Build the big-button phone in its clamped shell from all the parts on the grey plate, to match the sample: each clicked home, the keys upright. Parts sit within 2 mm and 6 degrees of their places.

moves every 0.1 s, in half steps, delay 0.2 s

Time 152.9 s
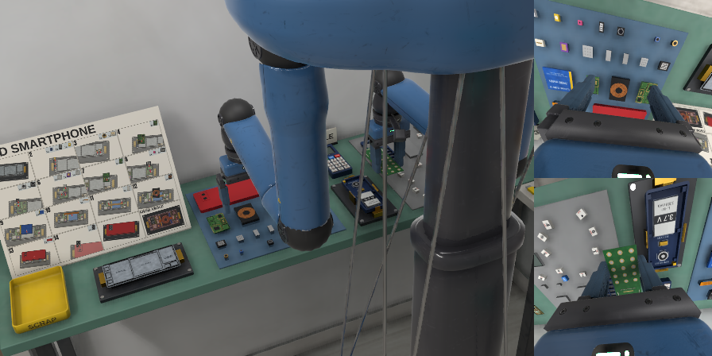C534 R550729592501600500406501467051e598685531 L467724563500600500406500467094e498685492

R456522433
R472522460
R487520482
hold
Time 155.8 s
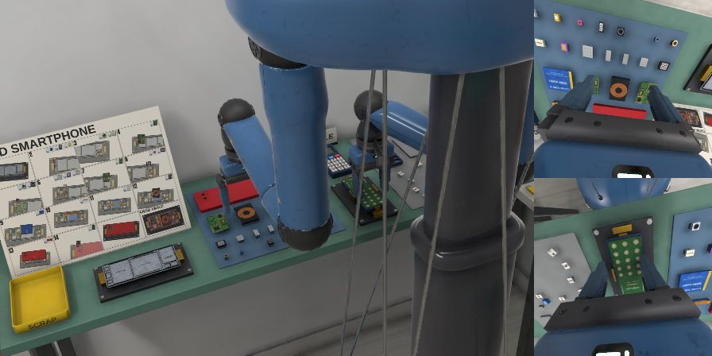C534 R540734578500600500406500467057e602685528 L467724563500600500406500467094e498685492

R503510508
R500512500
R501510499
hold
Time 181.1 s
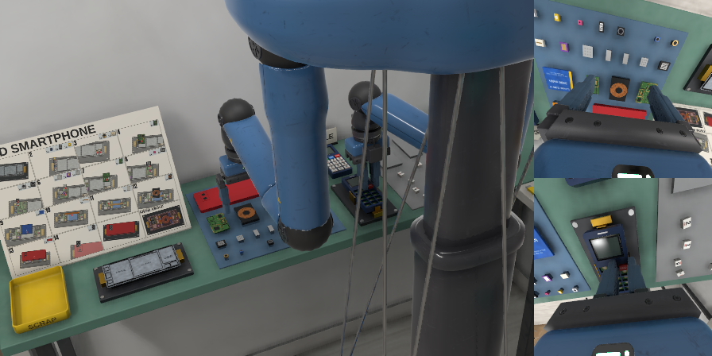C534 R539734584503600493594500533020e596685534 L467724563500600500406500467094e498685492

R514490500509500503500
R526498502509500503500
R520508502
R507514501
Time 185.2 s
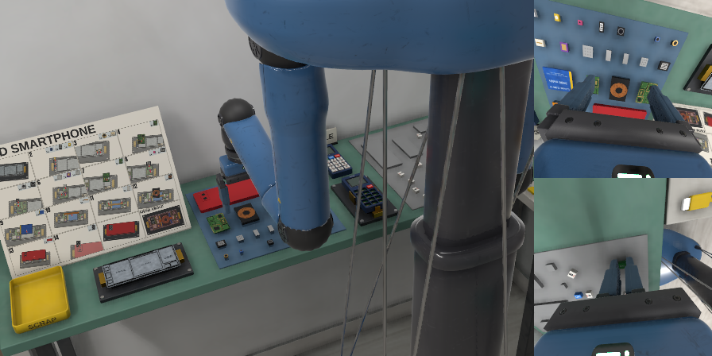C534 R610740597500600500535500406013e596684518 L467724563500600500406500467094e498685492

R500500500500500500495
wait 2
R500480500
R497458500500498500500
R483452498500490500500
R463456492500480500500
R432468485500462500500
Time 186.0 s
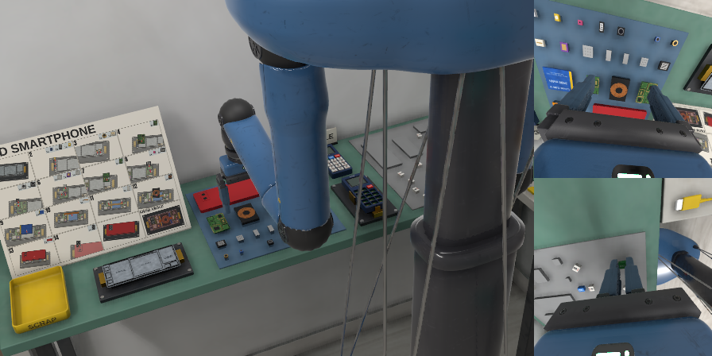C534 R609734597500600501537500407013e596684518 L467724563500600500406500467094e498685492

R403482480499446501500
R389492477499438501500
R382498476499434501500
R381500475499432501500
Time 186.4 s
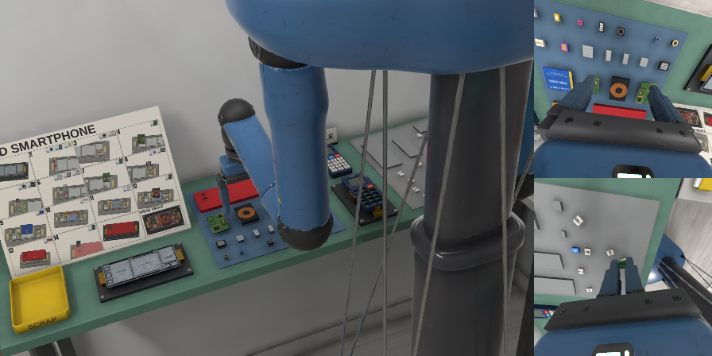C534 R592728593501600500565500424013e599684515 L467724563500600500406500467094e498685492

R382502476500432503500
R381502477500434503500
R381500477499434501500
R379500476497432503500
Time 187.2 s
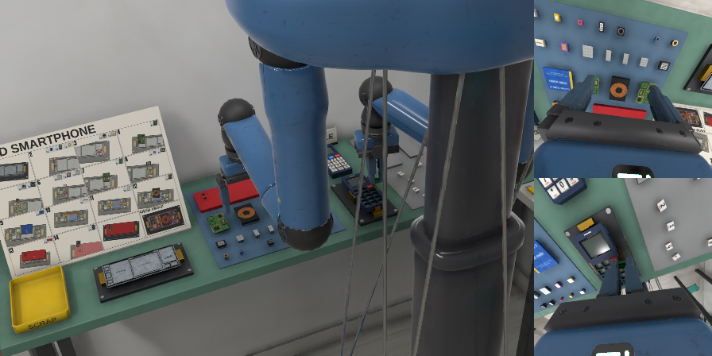C534 R541729582501600500599499515013e600685529 L467724563500600500406500467094e498685492

R479508496499488501500
R493506499499496501500
hold
hold
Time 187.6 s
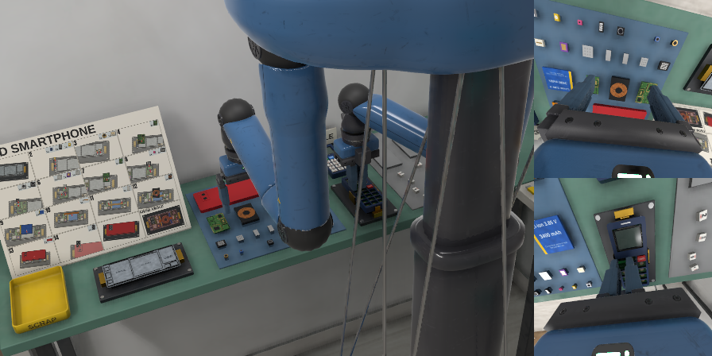C534 R531731580500600500595500533013e595685534 L467724563500600500406500467094e498685492

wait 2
R501504501
R501508501
R500510500
R500510500
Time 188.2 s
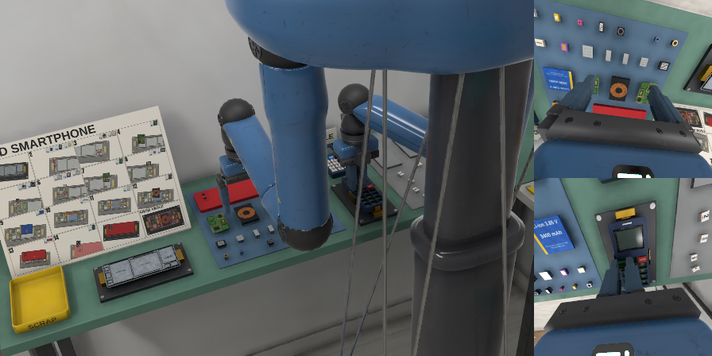C534 R531731580500600500594500533013e595685534 L467724563500600500406500467094e498685492

R500512500
R500516500
hold
R499508501
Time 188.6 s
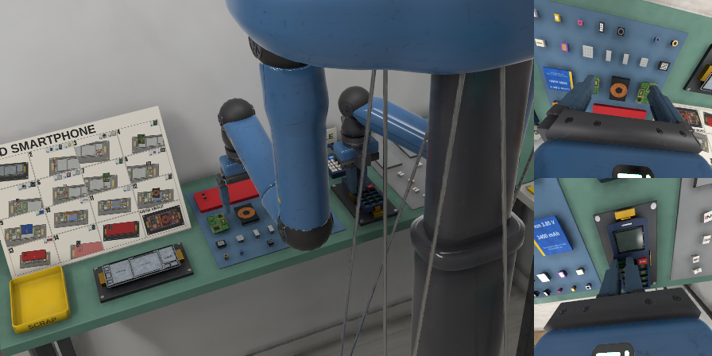C534 R531733580500600500594500533014e595685534 L467724563500600500406500467094e498685492

hold
hold
R500504503
R500502503500500500514
R499500501501500499506
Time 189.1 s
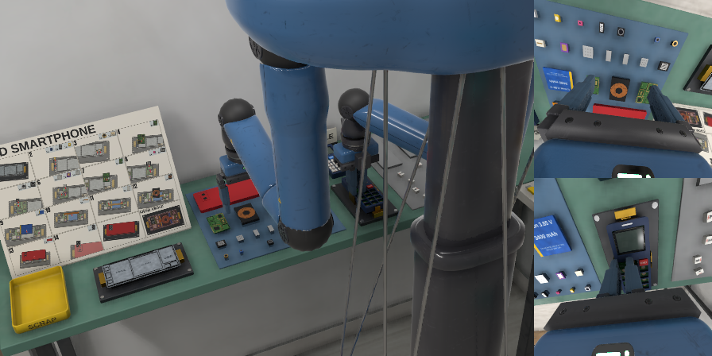C534 R531734580500600500594500533013e595685534 L467724563500600500406500467094e498685492

hold
hold
R500500500
hold
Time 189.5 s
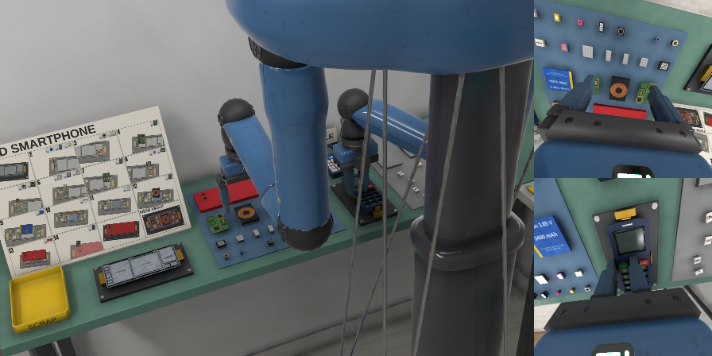C534 R531734580501600500594499533027e595685534 L467724563500600500406500467094e498685492

hold
hold
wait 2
R500490500
R503480500500502500500
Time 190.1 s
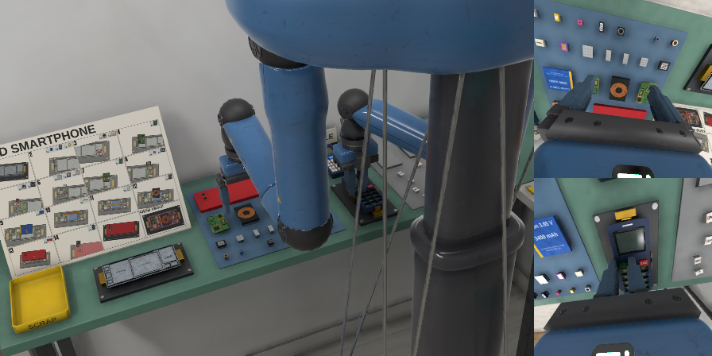C534 R531734580500600500594499533020e595685534 L467724563500600500406500467094e498685492

R511478505500514500500
R526480511500530500504
R546484519500556500500
R566490527500582500500
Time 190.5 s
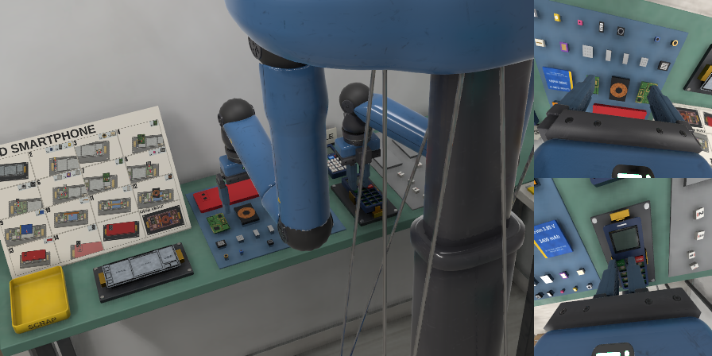C534 R533730581500600500597500526019e595685534 L467724563500600500406500467094e498685492

R576496531500594500500
R579500531500598500500
R579504531501598499500
R579510531501596499500
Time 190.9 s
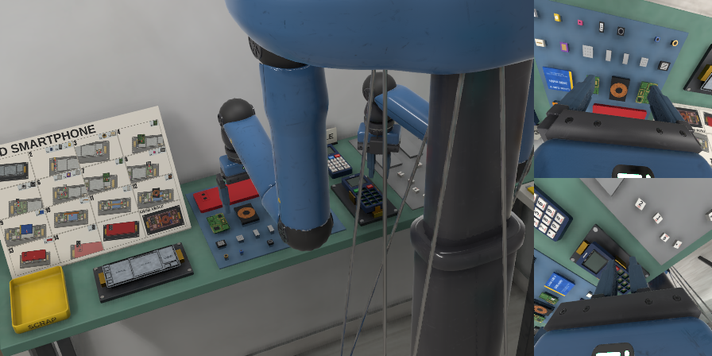C534 R548728587500600499593500464023e599685530 L467724563500600500406500467094e498685492

R569522527501586499500
R556530523501570499500
R534530513501542499500
R514526505500518500500
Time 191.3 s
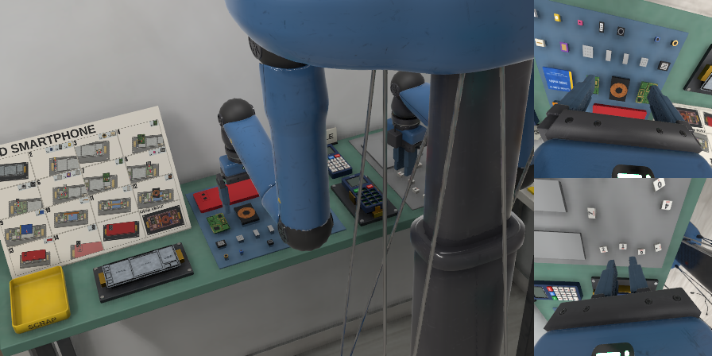C534 R563732593500600500549500413023e602685525 L467724563500600500406500467094e498685492

R504514501
R501504501
R500500500501500499500
hold
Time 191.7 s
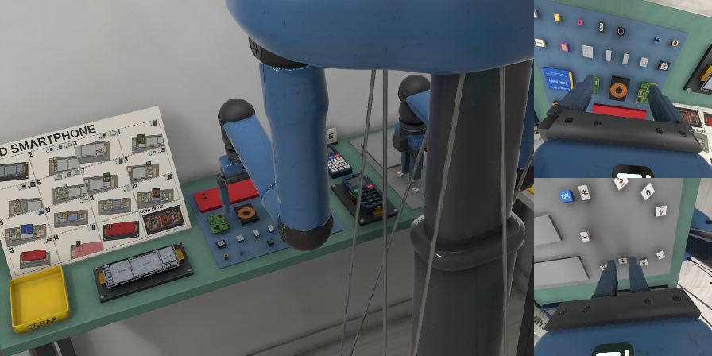C534 R567736595499600500536500407023e602685523 L467724563500600500406500467094e498685492

hold
hold
R500510500500502500500
R500520500500504500500
R500518500
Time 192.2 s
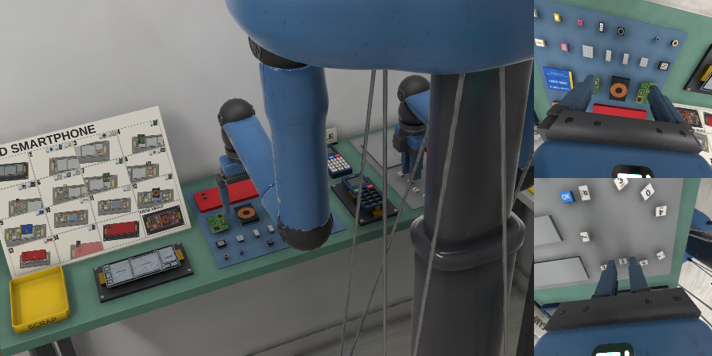C534 R567736595500600500536500407023e602685523 L467724563500600500406500467094e498685492

R500512500
R500508500
hold
hold
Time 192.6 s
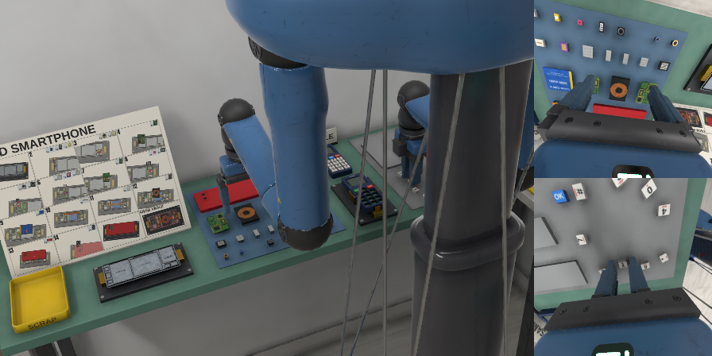C534 R567740595500600500535500406023e602685523 L467724563500600500406500467094e498685492

R500498500500500500486
hold
hold
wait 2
R500500500500500500494
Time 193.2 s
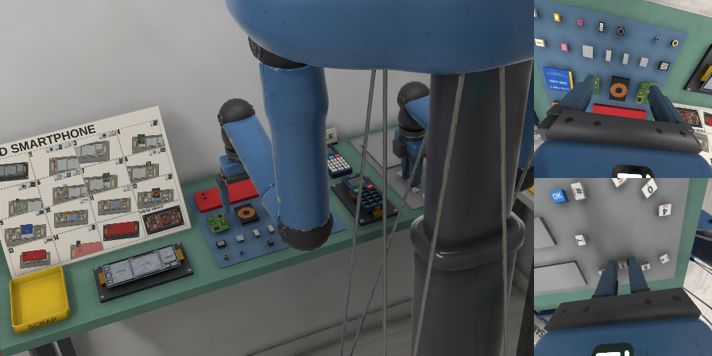C534 R567740595500600500535500406016e602685523 L467724563500600500406500467094e498685492

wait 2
R500480500
R499458499500498500500
R489452495500486500500
R476456488499468499500
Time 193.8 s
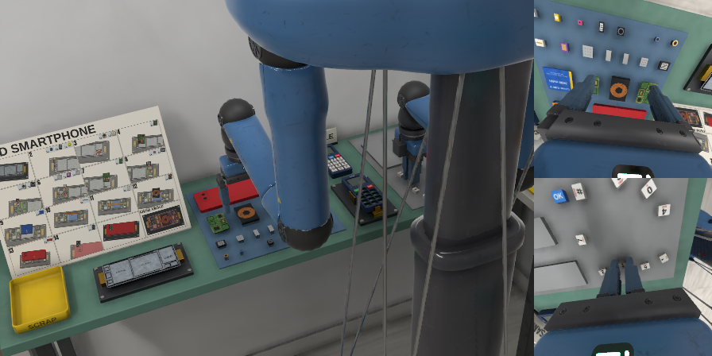C534 R567739595500600500535500406013e602685523 L467724563500600500406500467094e498685492

R456468477499442499500
R437482468499418501500
R426492462499406501500
R424498461499402501500
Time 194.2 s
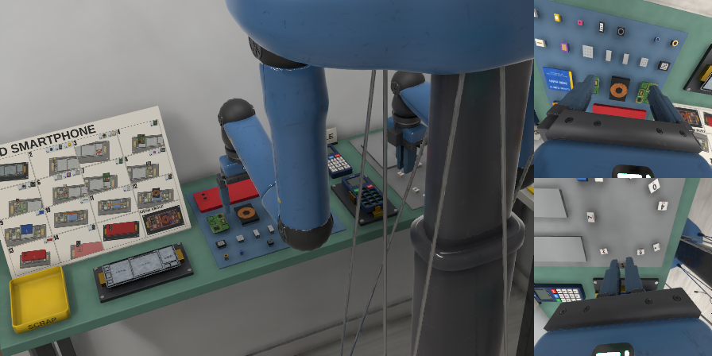C534 R561729592501600500557500418013e602685525 L467724563500600500406500467094e498685492

R423502459499400501500
R424504461499402501500
R433506466499414501500
R447508472499430501500
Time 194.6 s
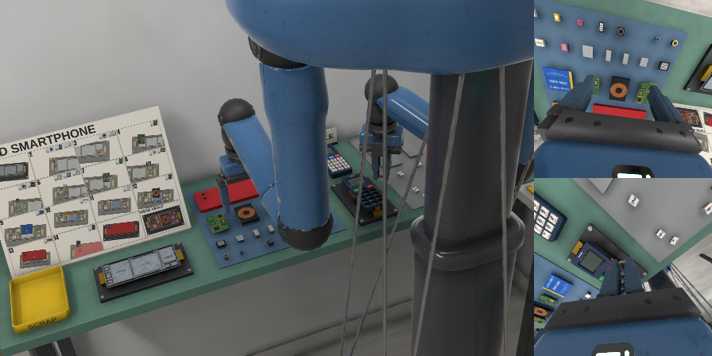C534 R544729583501600500598499479013e601685529 L467724563500600500406500467094e498685492

R467508482499456501500
R487508493500480500500
R496504499
hold
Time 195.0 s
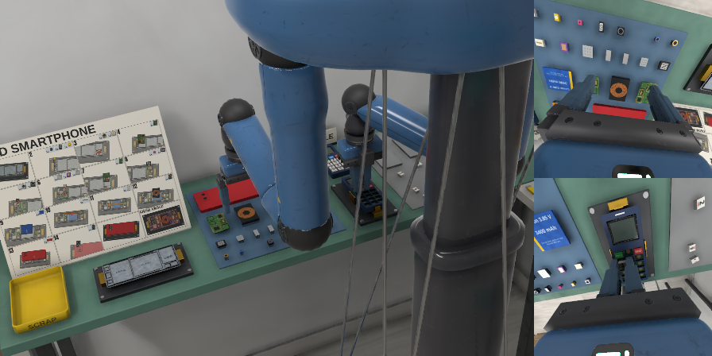C534 R533730577501600500595499531013e597685532 L467724563500600500406500467094e498685492

R500500500
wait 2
R500504500
R501510499
R501512499
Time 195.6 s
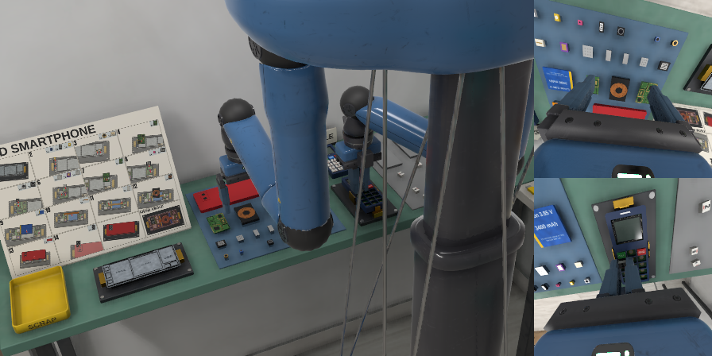C534 R532731577501600500594499533013e597685532 L467724563500600500406500467094e498685492

R500510500
R500508500
R500512500
hold
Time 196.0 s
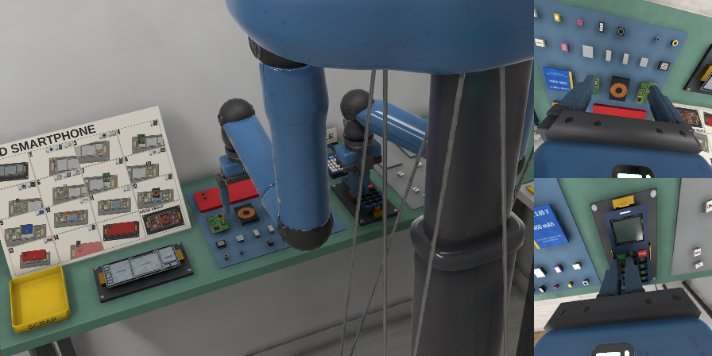C534 R532733577501600500594499533013e597685532 L467724563500600500406500467094e498685492

hold
hold
R500504500
R500502500500500500515
R500502500500500500506
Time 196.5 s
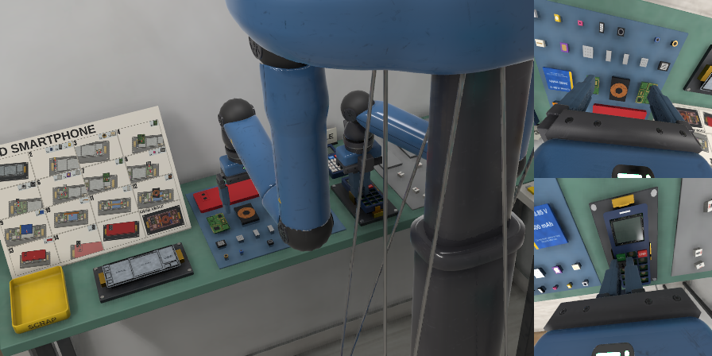C534 R532733577500600500594500533013e597685532 L467724563500600500406500467094e498685492

hold
hold
R500500500
R500494500
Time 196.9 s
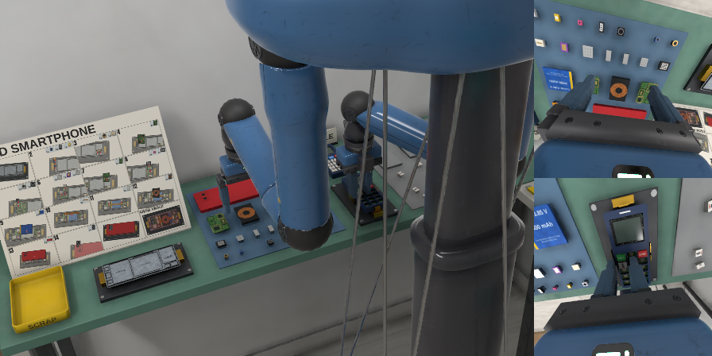C534 R532734577500600500594500533028e597685532 L467724563500600500406500467094e498685492

R501488501
R514492505
R523498508
R517508505
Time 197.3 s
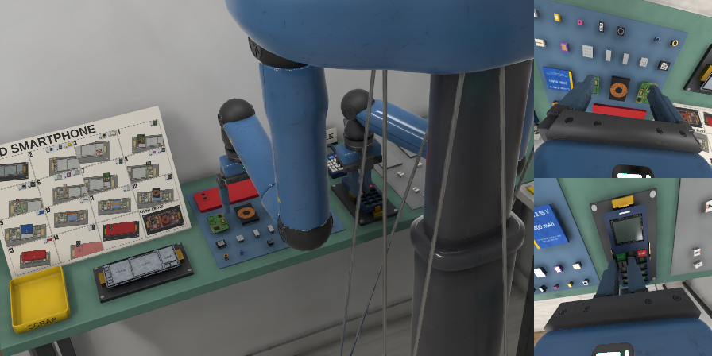C534 R533732577500600500594500533019e597685532 L467724563500600500406500467094e498685492

R507516501
hold
hold
hold
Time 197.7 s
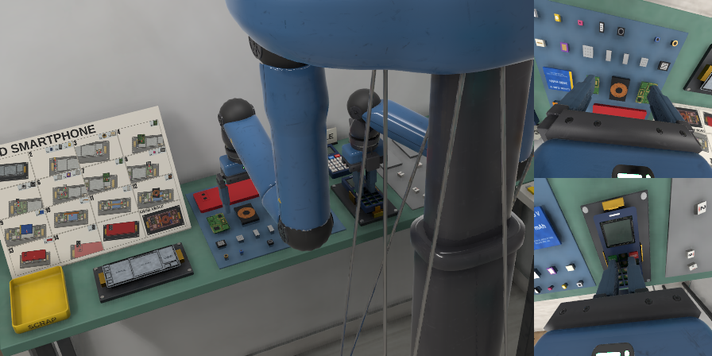C534 R536733578500600500594500533020e599685530 L467724563500600500406500467094e498685492

R503498500
R504488501499502499500
R517480502500514500500
R535476503500532500504
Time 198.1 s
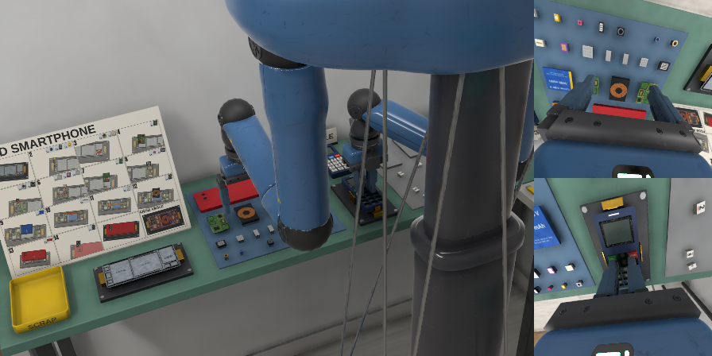C534 R536733578500600500594500533019e599685530 L467725563500600500406500467094e498685492

R567482508500560500500
R594490512500582500500
R611498514500596500500
R616500514500602500500
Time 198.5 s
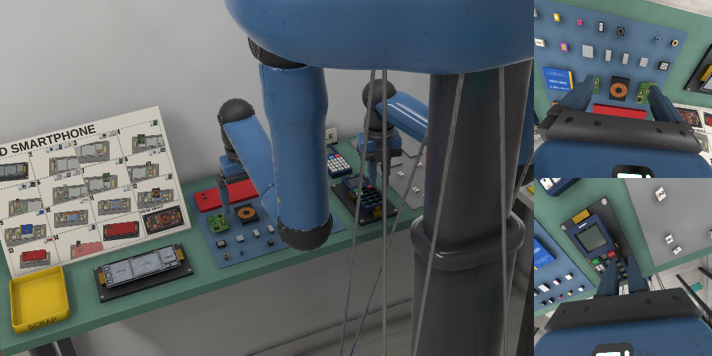C534 R547729580500600500600500499019e603685527 L467724563500600500406500467094e498685492

R616504514500602497500
R614510514500600497500
R601520513501590499500
R581530511500572497500
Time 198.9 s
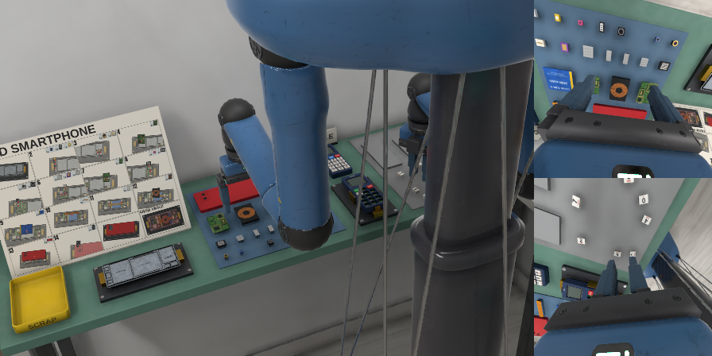C534 R572729583499600499571500430023e608683514 L467724563500600500406500467094e498685492

R550532506500544497500
R524526504501520499500
R509514503
hold
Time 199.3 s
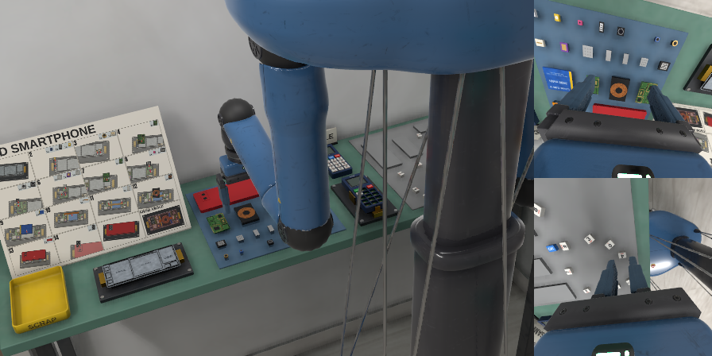C534 R587735585499600499533500406023e603682507 L467724563500600500406500467094e498685492

hold
hold
hold
R500510500
R500520500
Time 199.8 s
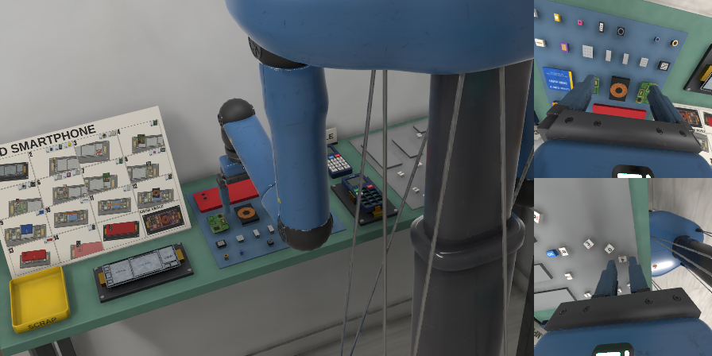C534 R588736585500600500532500405023e603682507 L467724563500600500406500467094e498685492

R500520500
R499514499
R500508500
hold
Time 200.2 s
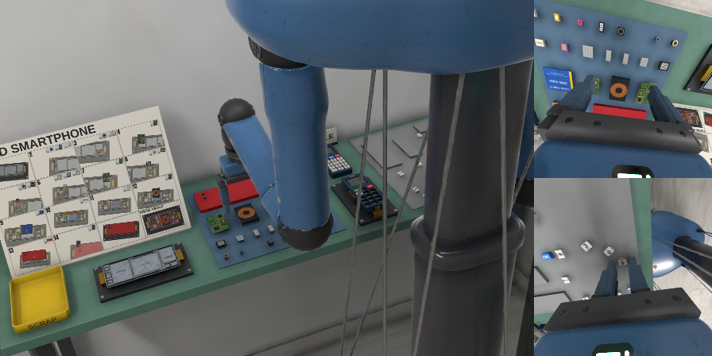C534 R588739585500600500532500405023e603682507 L467724563500600500406500467094e498685492

hold
R500498500500498500486
hold
hold
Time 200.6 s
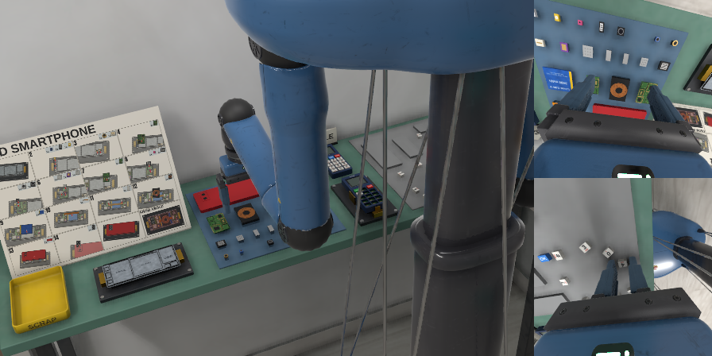C534 R588741585500600500532500405023e603682507 L467724563500600500406500467094e498685492

hold
hold
hold
R500500500500500500495
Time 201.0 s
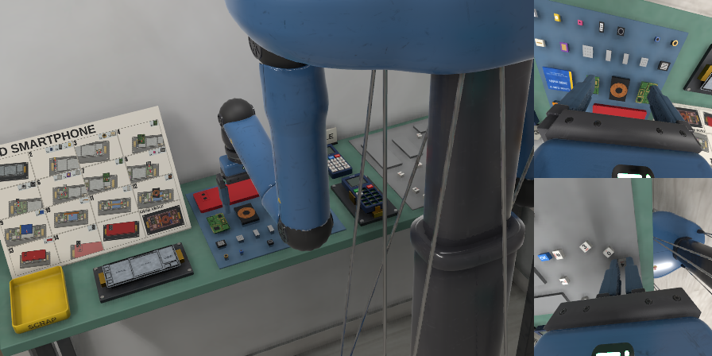C534 R588740585500600500533500406013e603682507 L467724563500600500406500467094e498685492

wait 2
R499480499
R497458497500504500500
R483452495500516500500
R463456492499530499500
R439470489499550499500
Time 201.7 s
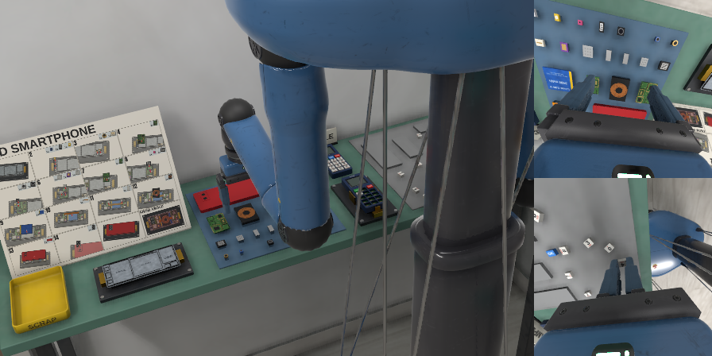C534 R587735585500600500530500405013e603682507 L467724563500600500406500467094e498685492

R419484486500566500500
R412492485500572503500
R409496482500574503500
R409500482499576501500
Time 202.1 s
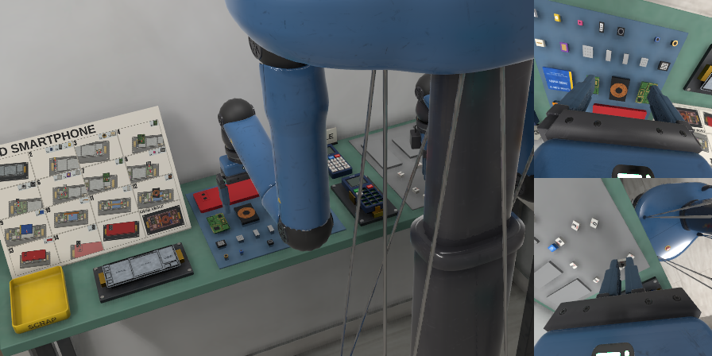C534 R572729582501600501489501401013e608683511 L467724563500600500406500467094e498685492

R406502482499578501500
R402502481499580501500
R403504482500578503500
R410506484500574503500
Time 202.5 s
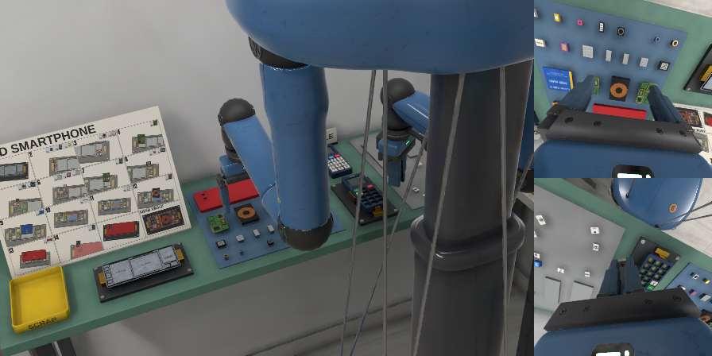C534 R552729578501600500436501423013e608684521 L467724563500600500406500467094e498685492

R428508486499562501500
R456508491499536501500
R482508496499514501500
R494504500
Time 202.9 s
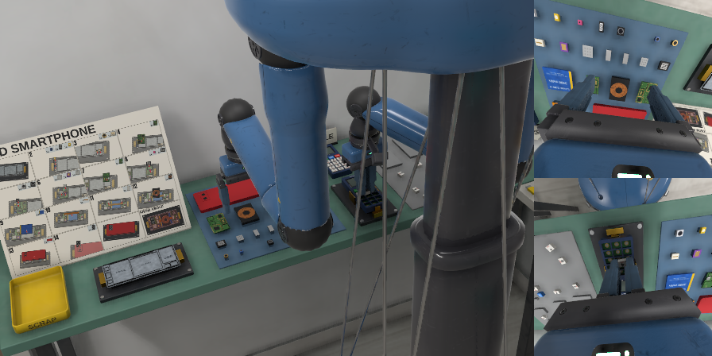C534 R535730574501600500407501464013e600685530 L467724563500600500406500467094e498685492

hold
hold
hold
hold
R500504500
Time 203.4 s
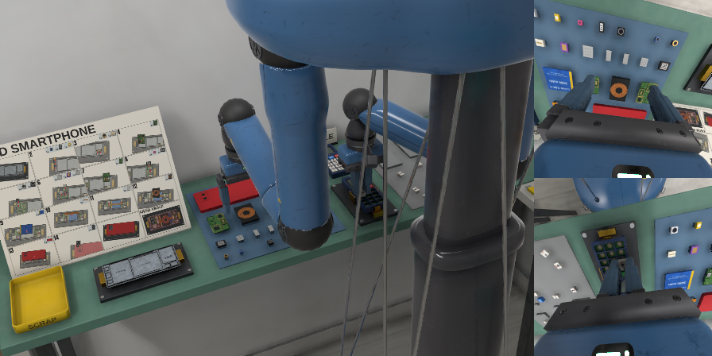C534 R533731574500600500406500467013e599685531 L467724563500600500406500467094e498685492

R503510500
R503510500500502500500
R500508500
R500508500
R500510500
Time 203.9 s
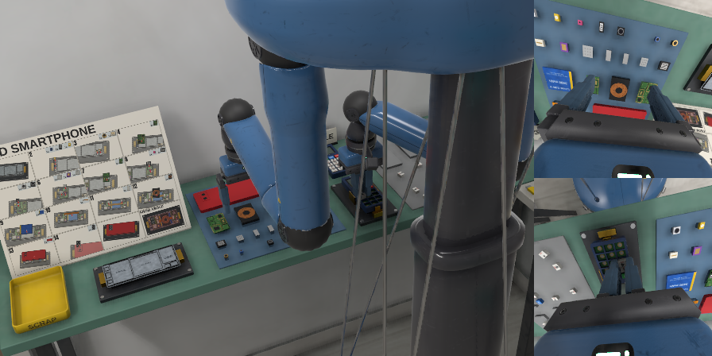C534 R533733574500600500406500467013e599685531 L467724563500600500406500467094e498685492

R500508500
hold
hold
R500504500
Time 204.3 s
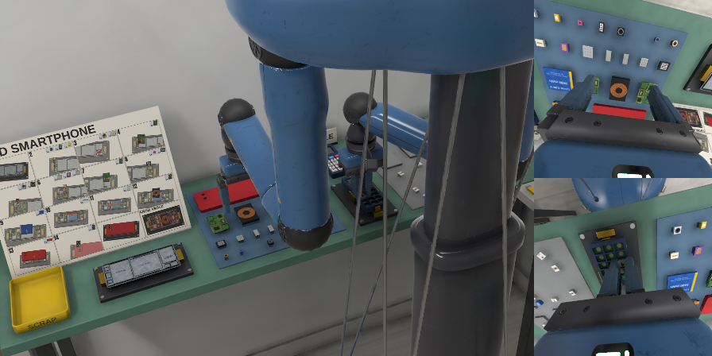C534 R533733574500600500405500467013e599685530 L467724563500600500406500467094e498685492

R500502500500500500514
R500502500500500500506
hold
hold
